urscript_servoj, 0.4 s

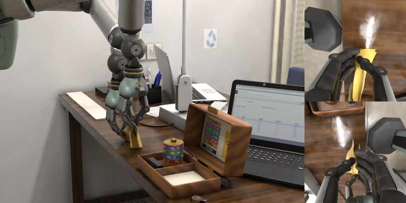R joints 104 13 -122 104 -59 7 -7, 473 -50 108, -1 0 -100, -100 -10 1, 1, tips 0 -8 144, 23 9 145, 0 10 147, -23 7 146. L joints 90 19 -116 103 -65 -5 -2, 456 74 45, 0 0 -100, 100 10 0, 0, tips 0 11 145, 23 0 145, 0 -5 148, -23 3 145. Torso joints 726. Base. Camera 113 -1430 529, 28 93 -24, 96 -29 0
servoj([1.8169, 0.2348, -2.1225, 1.8171, -1.0370, 0.1220, -0.1214]) # right
rq_move(254) # right
set_thumb([0.000, -0.008, 0.144]) # right
set_index([0.023, 0.009, 0.145]) # right
set_middle([0.000, 0.010, 0.147]) # right
set_ring([-0.023, 0.007, 0.146]) # right
servoj([1.5778, 0.3391, -2.0214, 1.8035, -1.1308, -0.0935, -0.0334]) # left
rq_move(255) # left
set_thumb([0.000, 0.011, 0.145]) # left
set_index([0.023, 0.000, 0.145]) # left
set_middle([0.000, -0.005, 0.148]) # left
set_ring([-0.023, 0.003, 0.145]) # left
set_torso([0.726])
set_base([0.000, 0.000, 0.0000])

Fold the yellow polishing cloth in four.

servoj([1.8161, 0.2347, -2.1230, 1.8168, -1.0365, 0.1215, -0.1217]) # right
rq_move(255) # right
set_thumb([0.000, -0.006, 0.143]) # right
set_middle([0.000, 0.008, 0.146]) # right
set_ring([-0.023, 0.008, 0.146]) # right
servoj([1.6593, 0.4193, -1.9802, 1.8924, -1.1899, -0.0350, -0.0256]) # left
set_thumb([0.000, 0.003, 0.141]) # left
set_middle([0.000, 0.002, 0.145]) # left
set_ring([-0.023, 0.002, 0.145]) # left
set_base([0.000, 0.000, 0.0004])
